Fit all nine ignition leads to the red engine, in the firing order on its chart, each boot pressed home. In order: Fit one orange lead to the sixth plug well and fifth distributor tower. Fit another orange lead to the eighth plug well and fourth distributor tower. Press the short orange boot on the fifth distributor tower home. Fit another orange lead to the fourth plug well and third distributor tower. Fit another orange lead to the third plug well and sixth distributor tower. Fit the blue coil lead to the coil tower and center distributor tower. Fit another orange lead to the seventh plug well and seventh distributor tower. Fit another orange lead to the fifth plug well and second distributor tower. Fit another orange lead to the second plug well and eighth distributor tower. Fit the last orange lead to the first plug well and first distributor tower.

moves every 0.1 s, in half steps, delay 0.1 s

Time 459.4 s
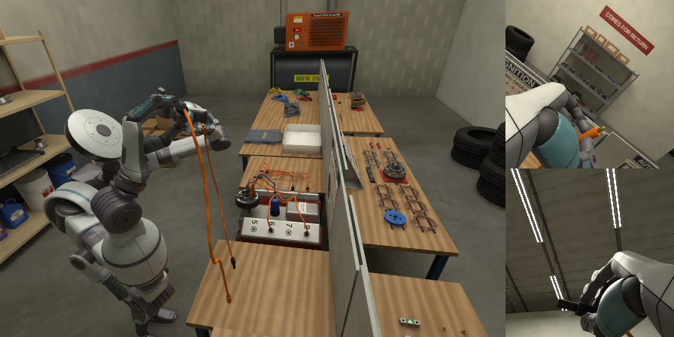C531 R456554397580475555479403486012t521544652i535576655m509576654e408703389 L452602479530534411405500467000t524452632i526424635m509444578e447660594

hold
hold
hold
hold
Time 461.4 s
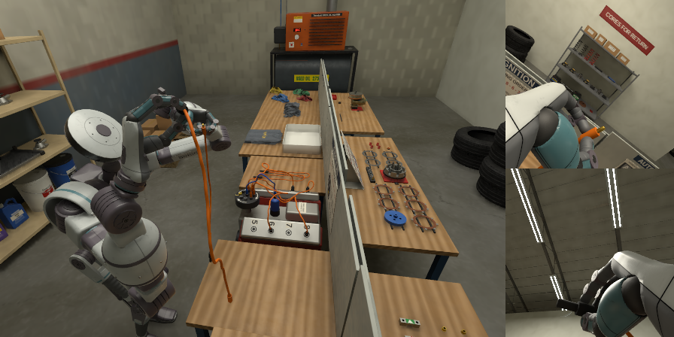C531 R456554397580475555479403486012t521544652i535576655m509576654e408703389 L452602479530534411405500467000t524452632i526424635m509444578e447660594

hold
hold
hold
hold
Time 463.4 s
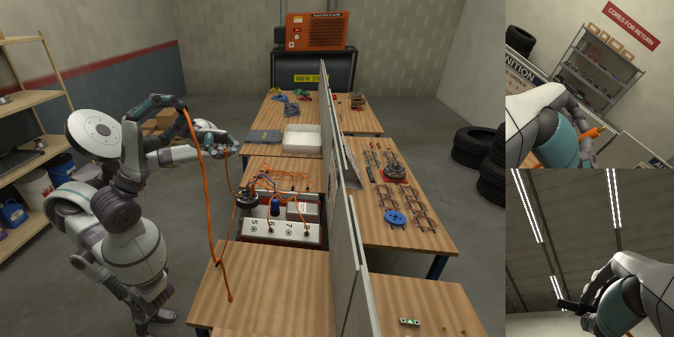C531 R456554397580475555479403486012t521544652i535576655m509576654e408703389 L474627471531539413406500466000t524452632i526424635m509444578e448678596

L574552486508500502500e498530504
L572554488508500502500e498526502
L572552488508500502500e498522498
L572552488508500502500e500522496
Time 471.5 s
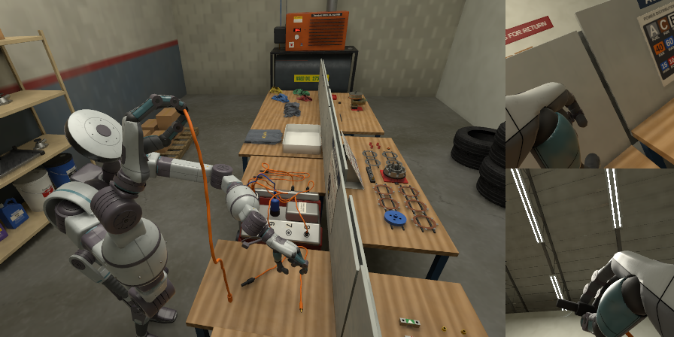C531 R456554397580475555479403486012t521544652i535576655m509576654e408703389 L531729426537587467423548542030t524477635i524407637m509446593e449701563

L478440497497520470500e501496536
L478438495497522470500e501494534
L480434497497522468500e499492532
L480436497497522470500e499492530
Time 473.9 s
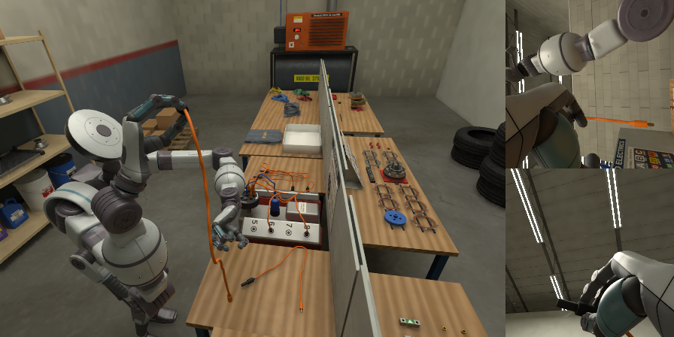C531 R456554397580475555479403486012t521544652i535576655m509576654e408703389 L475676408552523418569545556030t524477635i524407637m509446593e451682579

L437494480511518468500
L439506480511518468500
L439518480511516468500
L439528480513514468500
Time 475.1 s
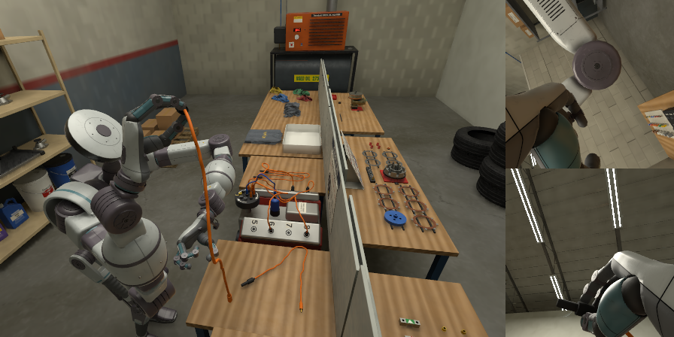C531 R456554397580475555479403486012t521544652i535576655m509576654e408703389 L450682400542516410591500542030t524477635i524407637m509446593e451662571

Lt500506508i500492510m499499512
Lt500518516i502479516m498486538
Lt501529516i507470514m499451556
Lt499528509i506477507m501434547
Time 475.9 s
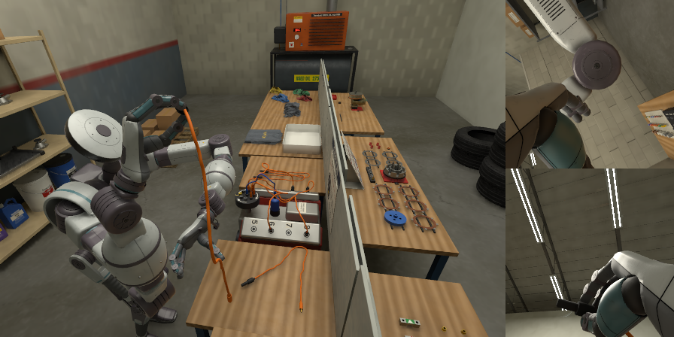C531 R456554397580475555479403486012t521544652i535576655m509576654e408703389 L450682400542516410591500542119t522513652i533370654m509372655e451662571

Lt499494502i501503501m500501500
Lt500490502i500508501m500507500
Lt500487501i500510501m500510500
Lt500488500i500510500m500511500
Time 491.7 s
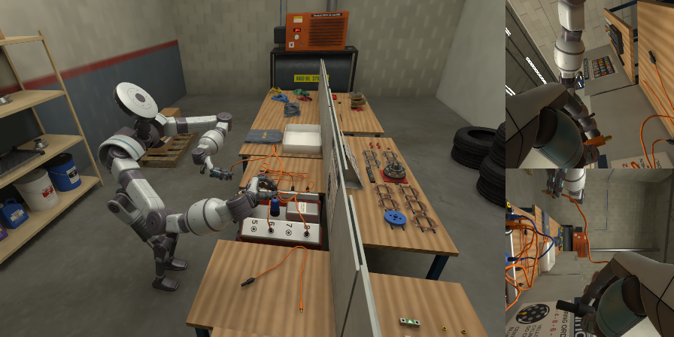C531 R517687502584541537479462590013t520542653i534575656m509575654e385718488 L459711574596525490505521598007t520457653i534430655m509429654e443685713

R549578538510534494500 L497574522512466512500e512540440
R553586540510536492500 L503586518510470510500e508550450
R553582542510536490500 L512594514508478508500e499556466
R551586544510536492500 L522594511506486504500e495552484
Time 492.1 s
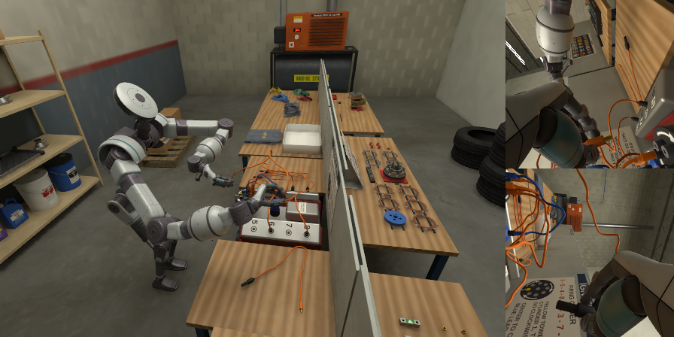C531 R528704509592535518499457590013t520542653i534575656m509575654e380735494 L459728580594532512483513598007t520457653i534430655m509429654e444695705

R551584542510534492500 L532580507e492540502
R545586536508532492500 L542554505e492520514
R535592529506526494500 L550528508e493504522
R519598519504516496500 L554510508e495492524
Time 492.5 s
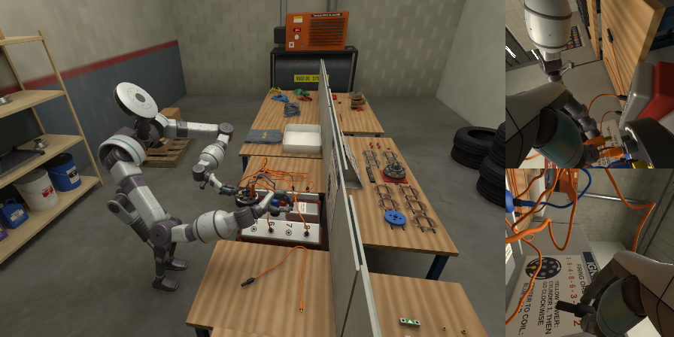C531 R538723516595531499517452586013t520542653i534575656m509575654e378749505 L468741582594532515480512597007t520457653i534430655m509429654e442700706

R508606508504508498500 L554506510e495492524
R502604502 L554504508e497488522
R502604502 L548504508e497490518
R502590508 L530502505
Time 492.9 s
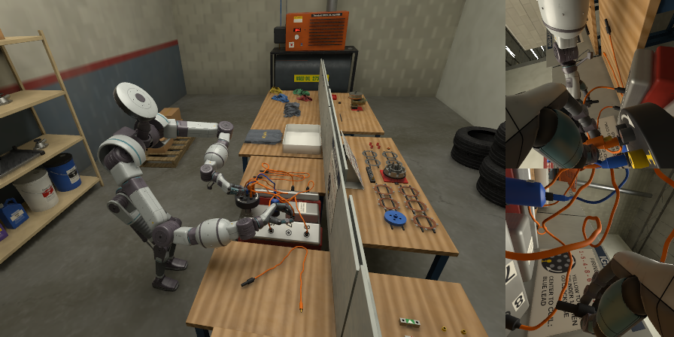C531 R539742517595530497519450585013t520542653i534575656m509575654e376756512 L477742583594532515481512597007t520457653i534430655m509429654e442699710

R503576516 L516500505
R507564522
R507554524e503516532
R505532518e503510522
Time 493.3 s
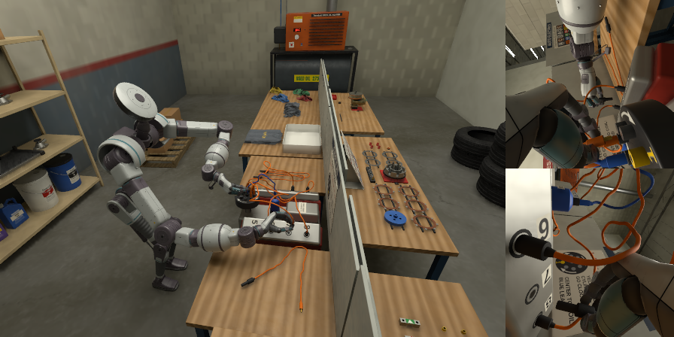C531 R539757520595530497519450584013t520542653i534575656m509575654e375762519 L478742583593532515480512597007t521457653i534430655m509429654e442698710

Re500504508
hold
hold
hold
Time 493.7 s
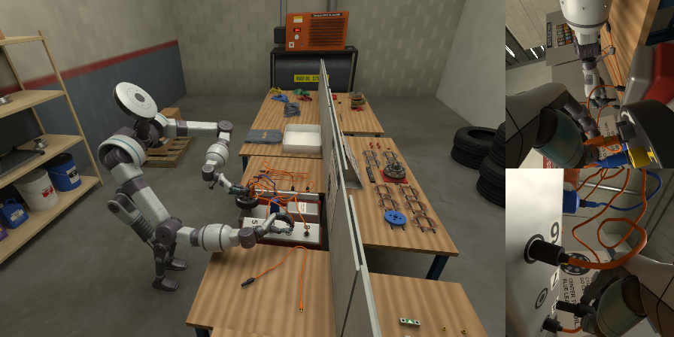C531 R539760522595530496519450584013t520542653i534575656m509575654e376763522 L479742583593532515480512597007t521457653i534430655m509429654e442698710

hold
R504502500
R506504500
hold
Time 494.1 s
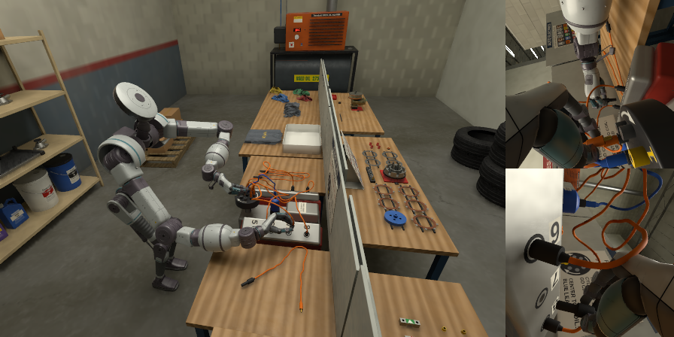C531 R540760522595530496519450584013t520542653i534575656m509575654e376763522 L479742583593532515480512597007t521457653i534430655m509429654e442698710

hold
hold
hold
hold
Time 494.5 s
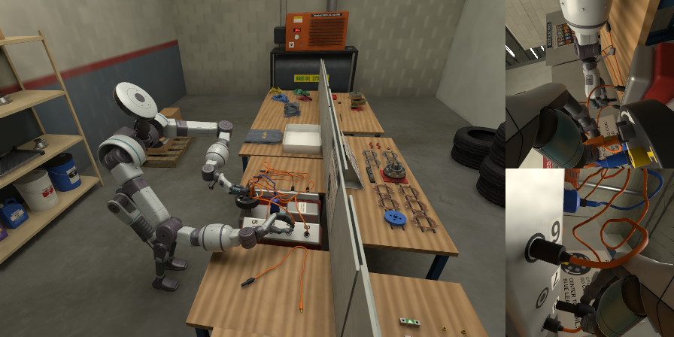C531 R540760522595530496519450584013t520542653i534575656m509575654e376763522 L479742583593532515480512597007t521457653i534430655m509429654e442698710

R502504500
R502508500508502498500 L512504500500502498500
R500514498516504497500 L510506498498502494500
R500520498522506497500 L508510496498500492500
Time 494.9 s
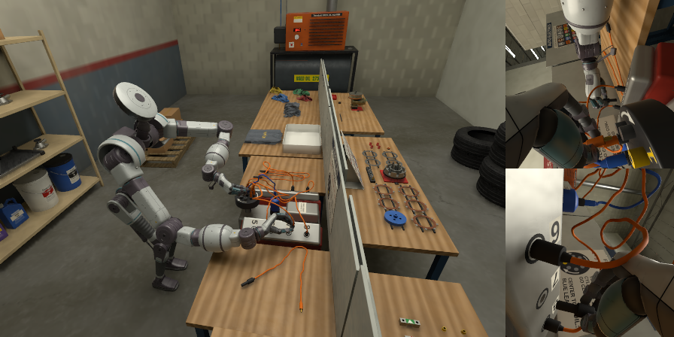C531 R540761522596529497519445581013t520542653i534575656m509575654e376764524 L479742583594531515481513597007t520457653i534430655m509429654e441699710

R500522496524506497500 L508510496498500492500
R502522498522506497500 L506510494500502494500
R502520498516504495500 L506512494500502494500
R504518504510504496500 L504512494498502494500
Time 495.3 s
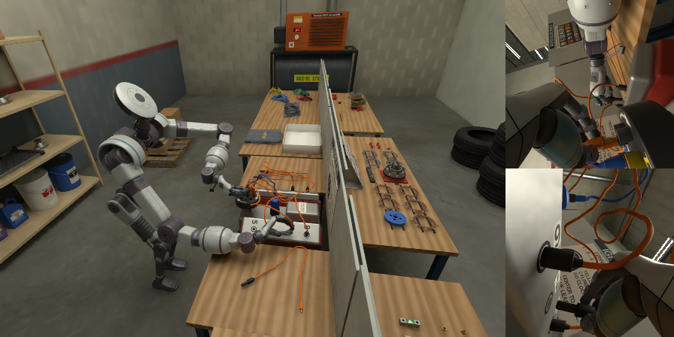C531 R540764521596528498521433571013t520542653i534575656m509575654e376767530 L479744582595526515481514597007t520458653i534431655m509429654e441702709

R502518506 L498510494498500494500
R502510508 L496506496
R502510506 L498508498
R506510506 L502510498
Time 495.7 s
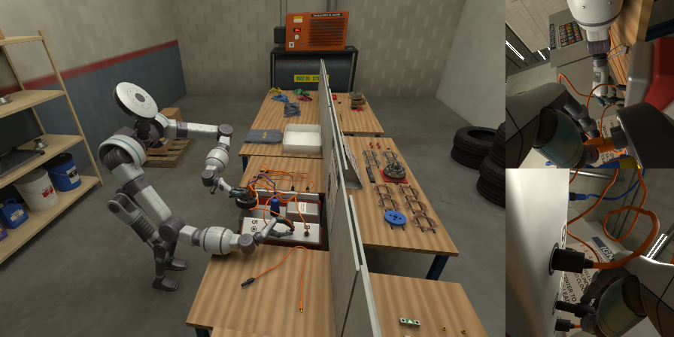C531 R540766521596528498522431569013t520542653i534575656m509575654e376767531 L479745581596523515482515597007t519458653i534431655m509429654e441704707

R508510506 L504512498
R512510508
R512510508 L502510500500500500500
R508514508
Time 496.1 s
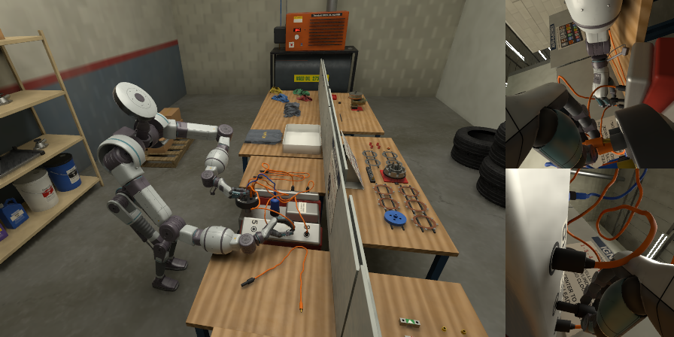C531 R541766522596528498522431569013t518542653i534575655m509576654e378767532 L479746581596523515482515597007t518457653i534431655m509428655e441705707

R504516508
R502520508
R504522510
hold
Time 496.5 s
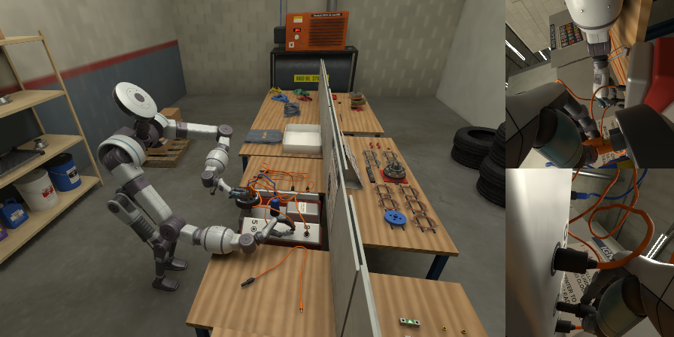C531 R541766522596528498521431569013t518543653i534575656m509576654e378767533 L479746581596522515482515597007t518457653i534431655m509428655e441705707

hold
R504522508
hold
hold
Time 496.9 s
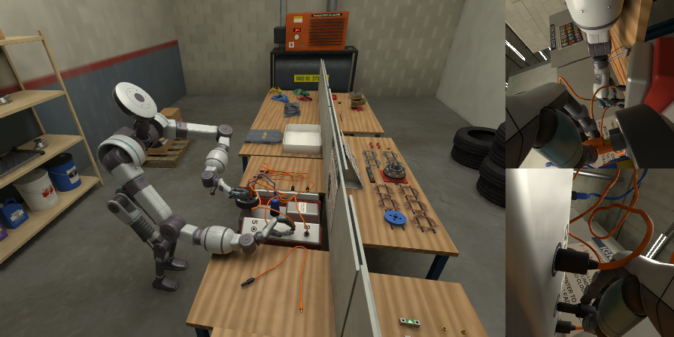C531 R541766522596527498521431569012t517543653i534575656m509577654e378767533 L479746581596522515482515597007t518457653i534431655m509428655e441705707

hold
hold
hold
L504500502e504490500
L504492502
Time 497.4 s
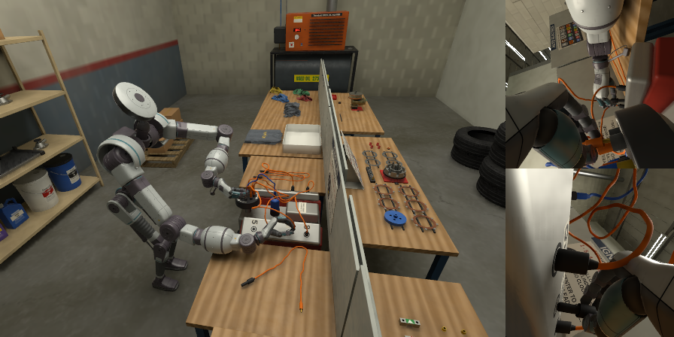C531 R541766522596527498521431569012t517543653i534575656m509577654e378767533 L479745581596523515482515597007t518457653i534431655m509428655e441704707

hold
L504496500
hold
hold
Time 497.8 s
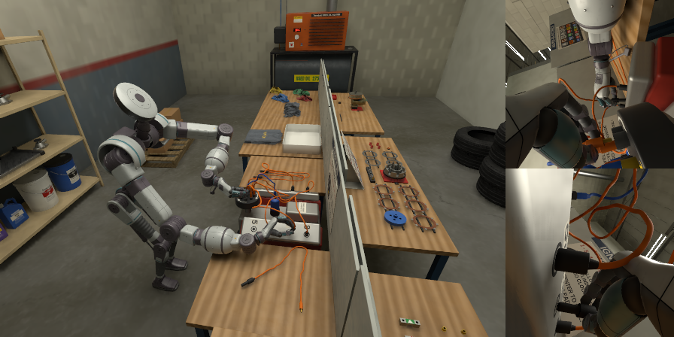C531 R541766523596527498521431569012t517543653i533575656m509577654e378767533 L479744581596523515482515597007t519457653i534431655m509428655e442703707

hold
hold
L506502500
L508504500
hold
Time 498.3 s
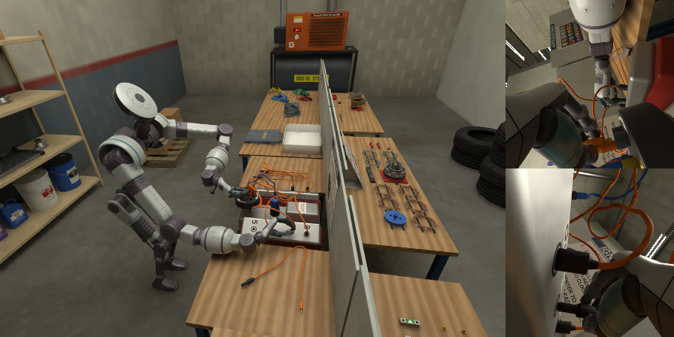C531 R541766523596527498521431569012t517543653i533575656m509577654e378767533 L479744581596523515482515597007t519457653i534431655m509428655e442703707

hold
hold
R500524508500502500500 L502504498498500498500
R498524508502502500500 L500504498496500496500
R500526510 L500506498496498496500
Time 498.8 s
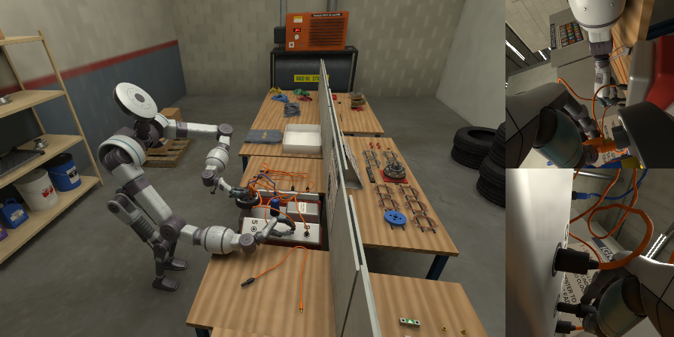C531 R541766522596527498521430569012t517543653i533575656m509577654e377768533 L479744581596522514482516597007t519457653i534431655m509428655e441704707

R502528512500502502500 L500504500496498494500
R506530514 L500504500496498494500
R510532514 L500504498496500494500
R511532516 L500506498496500494500
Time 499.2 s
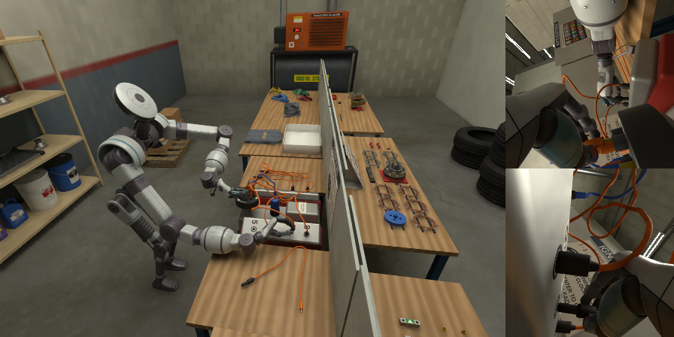C531 R541767523596527497522430568012t516544653i533575656m508578655e378768534 L478744581597518515481519596007t519457653i534431655m509428655e441707706

R511532516 L500506498496498494500
R508536514 L502506498496498494500
R504538514 L502506498496500496500
R500542514 L504508498496500498500
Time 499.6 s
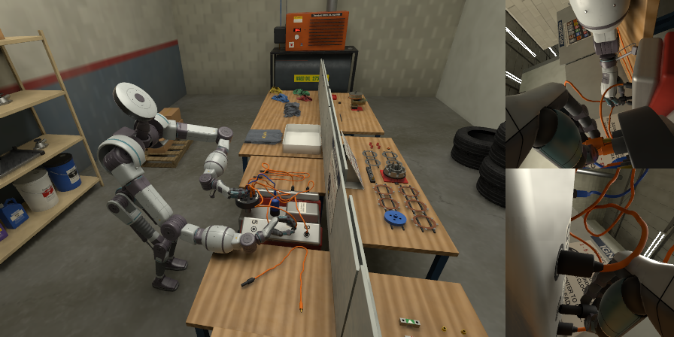C531 R542767524596528498522430568012t514545652i534575656m508580655e379767534 L478745580598514515482523596007t519457653i534431655m509428655e440709705

R499544516 L506510498e500500496
L508514498
L506512498
Rt509517494
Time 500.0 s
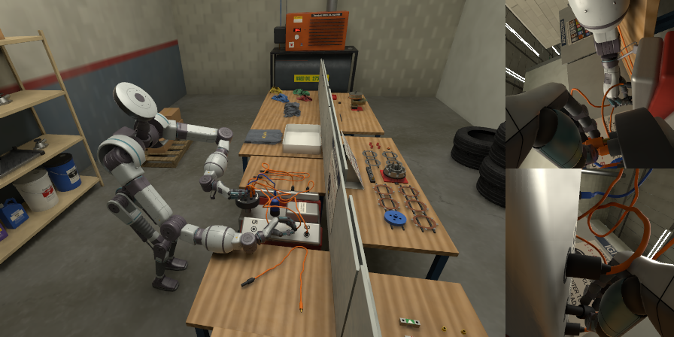C531 R542770525595532499524431568006t515549651i534574655m509578655e378767533 L478746580598514515482524595007t518457653i534431655m509428655e440710705

Rt508511497i498488496m500490496
Rt508506499i499491497m500492497 L506506500
Rt507501500i499493498m500494498
Rt507500500i499494498m500496498
